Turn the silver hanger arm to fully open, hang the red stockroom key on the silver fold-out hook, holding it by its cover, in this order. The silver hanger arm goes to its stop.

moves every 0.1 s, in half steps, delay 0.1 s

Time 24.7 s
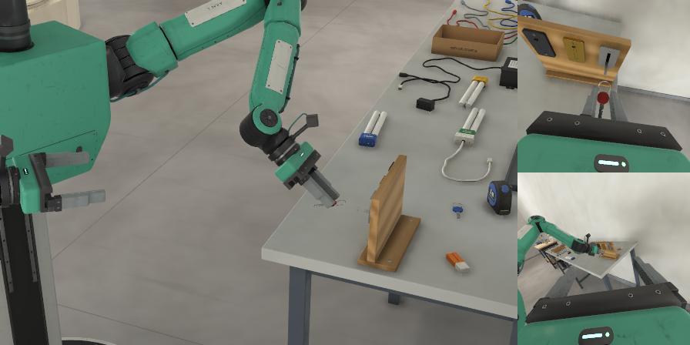C527 R429664575592507539538513408110e343746564 L540711637571564471463500407023e511625730

hold
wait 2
L508494497
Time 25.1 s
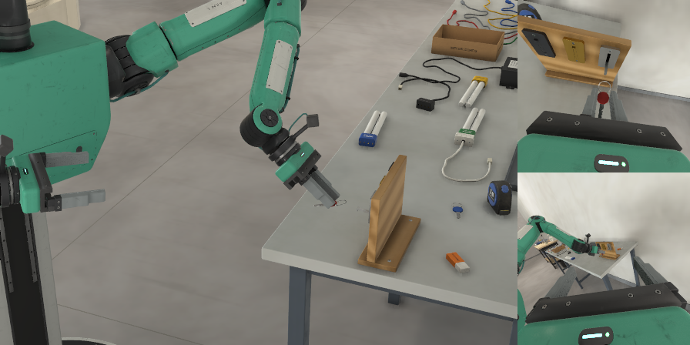C527 R429664575592507539538513408110e343746564 L540711637571564471463500407023e511626730

L519494495500502500500
L524496491
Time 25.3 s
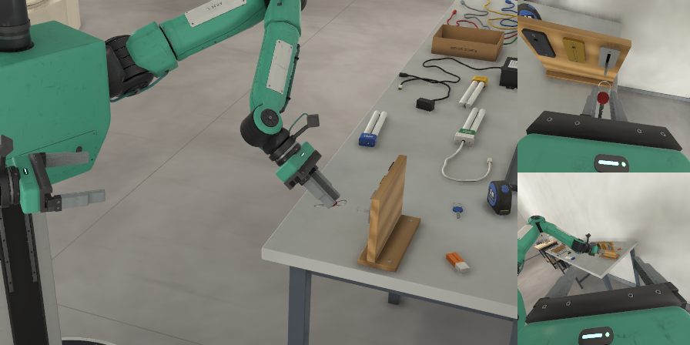C527 R429664575592507539538513408110e343746564 L541710637571564472463500407023e511625730

L524502491
L522504490
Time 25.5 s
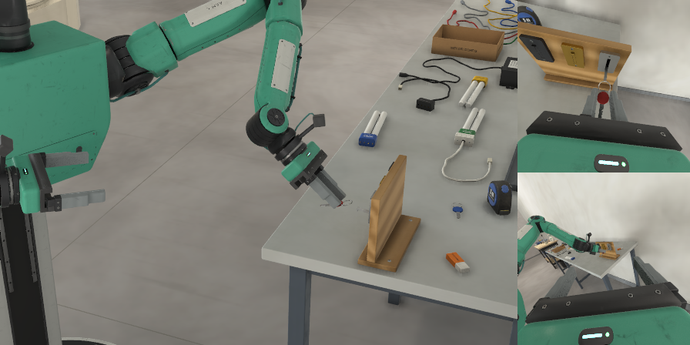C527 R429664575592507539538513408110e343746564 L543710636571564471462500407023e511625730

L518506491
L512506493
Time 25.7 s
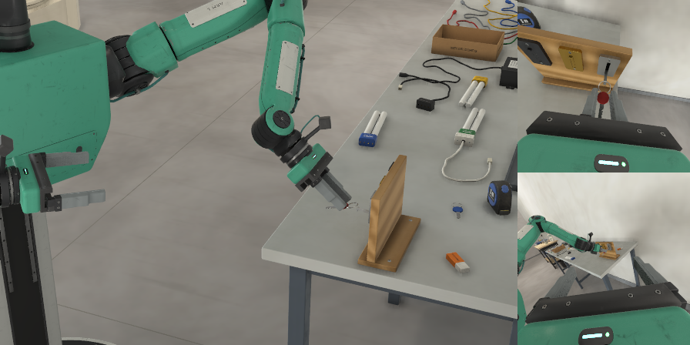C527 R429664575592507539538513408110e343746564 L546711635571564471462500407023e512626729

L508508497
L506508498
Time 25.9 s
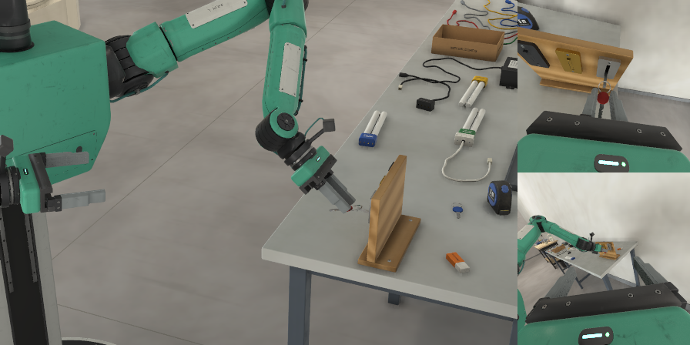C527 R429664575592507539538513408110e343746564 L548712634571564471462500407023e512626728

L506508498
L505508496
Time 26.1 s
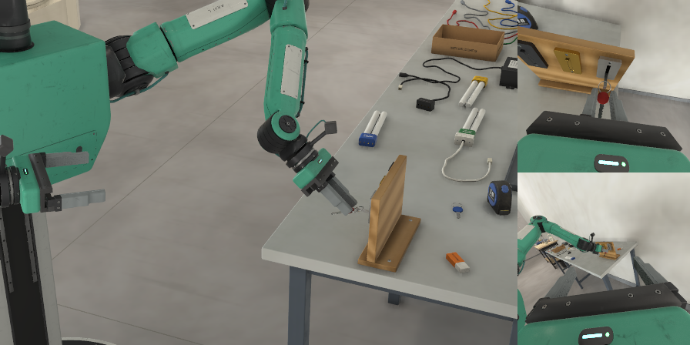C527 R429664575592507539538513408110e343746564 L549713634571564471462500407023e512627727

L507508495
L509506497
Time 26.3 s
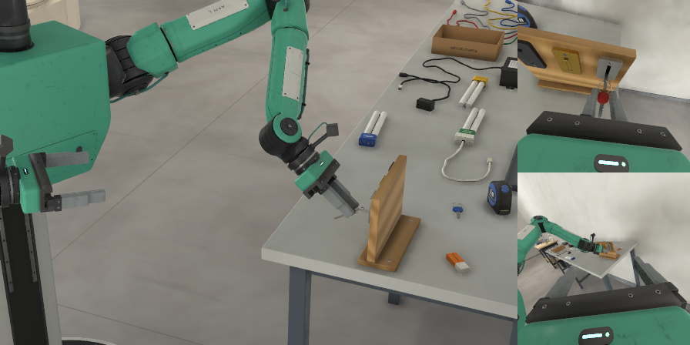C527 R429664575592507539538513408110e343746564 L550714633571564471462500407023e513627726

L509502497
L508500497
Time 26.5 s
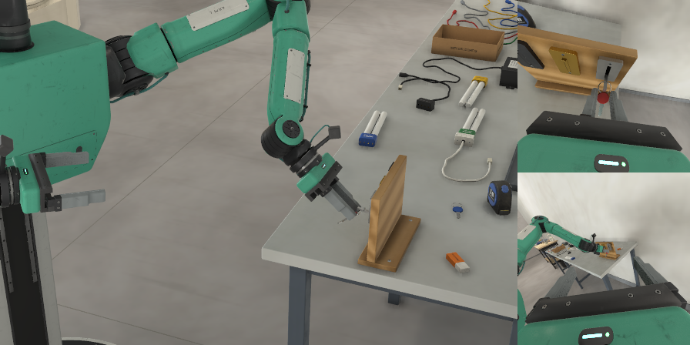C527 R429664575592507539538513408110e343746564 L551715633571564471462500407023e513628726

L506500498
hold
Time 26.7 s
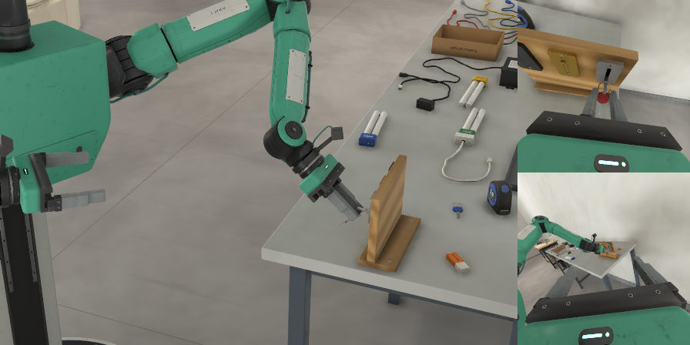C527 R429664575592507539538513408110e343746564 L552716632571564471462500408023e513628725

L500498500
hold
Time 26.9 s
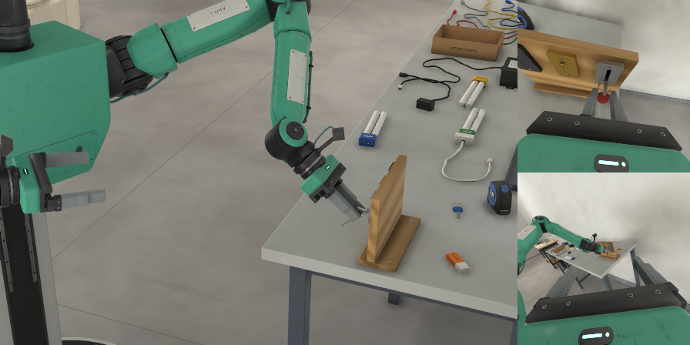C527 R429664575592507539538513408110e343746564 L553716632571564471462500408023e513628725

hold
L497498499500500500513
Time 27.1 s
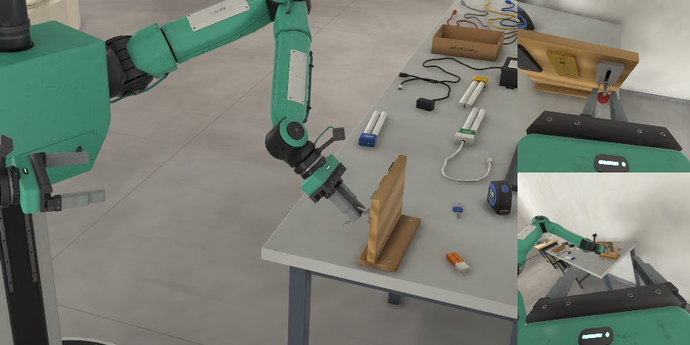C527 R429664575592507539538513408110e343746564 L553716632571564471462500408023e513628725

hold
hold
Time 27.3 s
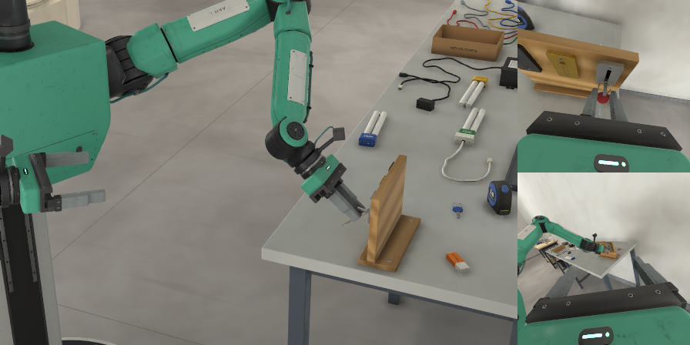C527 R429664575592507539538513408110e343746564 L553716632571564471462500407031e513628725

L496496501
L494496502500500500504
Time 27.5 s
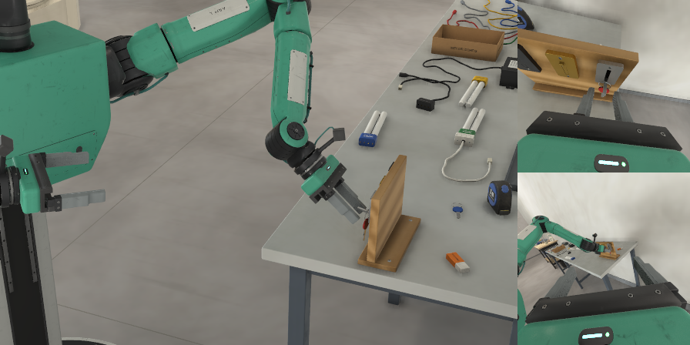C527 R429664575592507539538513408110e343746564 L553716632571564471462500407036e513628725

L489496504
L478494510500500500510
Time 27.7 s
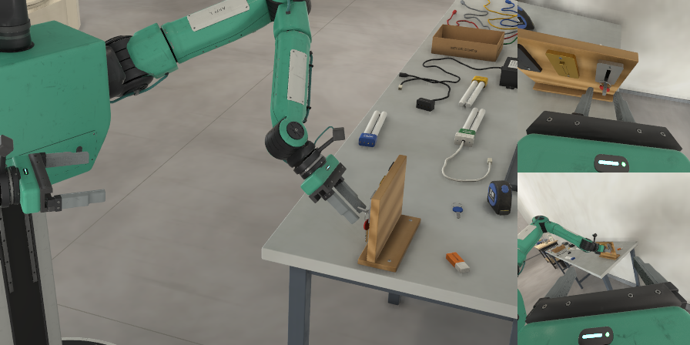C527 R429664575592507539538513408110e343746564 L553716632571564471462500408040e513628725

L456484518
L435470526500500500510e488486526
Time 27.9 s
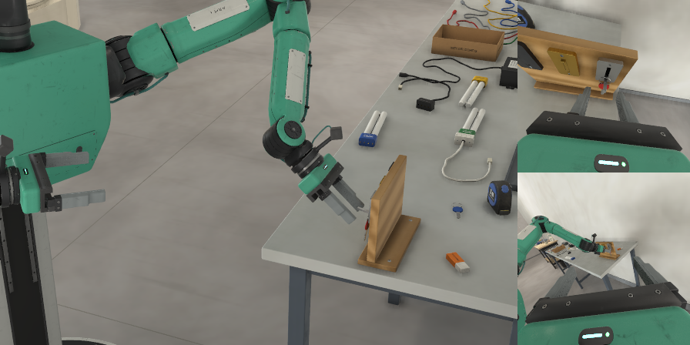C527 R429664575592507539538513408110e343746564 L551715633571564471462500408050e513628726

L424452530e482478532
L424440530
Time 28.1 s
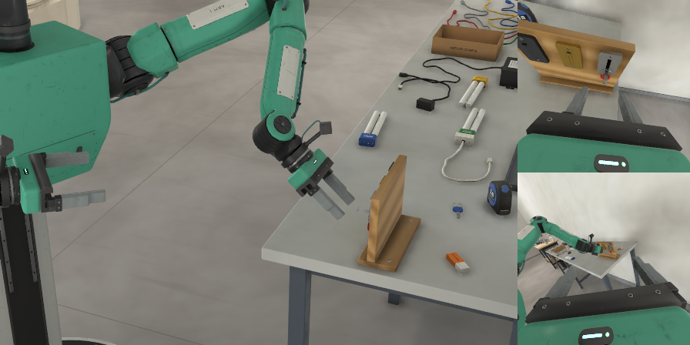C527 R429664575592507539538513408110e343746564 L544713636571564471462500408060e512627729

L439446527
L458458518
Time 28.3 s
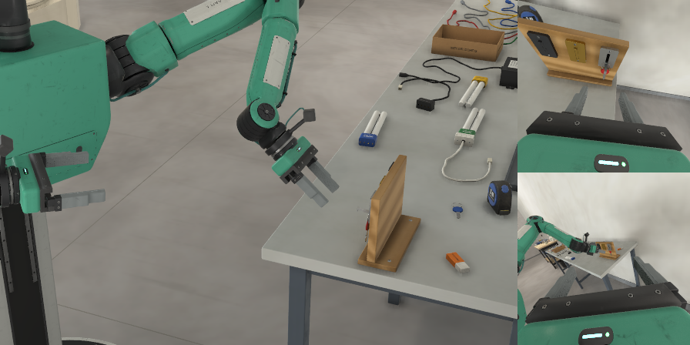C527 R429664575592507539538513408110e343746564 L536707639571564471462500408060e509624734

L479476508
hold
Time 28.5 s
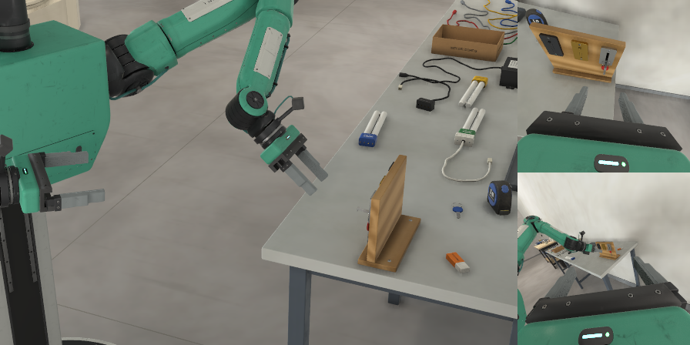C527 R429664575592507539538513408110e343746564 L531702641571564471462500408060e508623738

L498498501
hold
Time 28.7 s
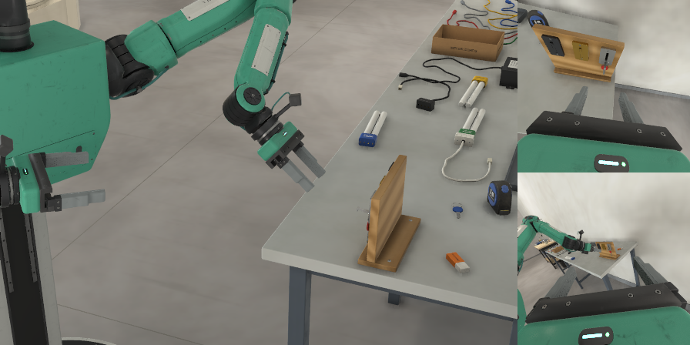C527 R429664575592507539538513408110e343746564 L531701641571565471462500407060e507623738

hold
hold
